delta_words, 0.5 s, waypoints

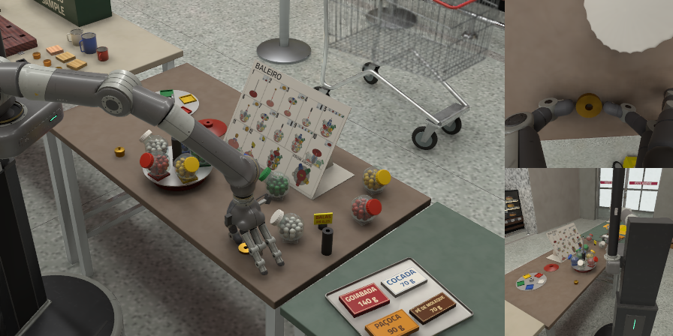R -32 1488 1687, 3 100 -3, 61 -4 -79, 48, tips 0 -37 158, 30 125 157, 0 34 161, -30 124 157. Base. Camera 1493, -1 58 82, 100 1 0

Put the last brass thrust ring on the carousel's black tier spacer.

R down 4 tipaway 0 close 24t500507498i500498501m500492497r500500500 B500500500
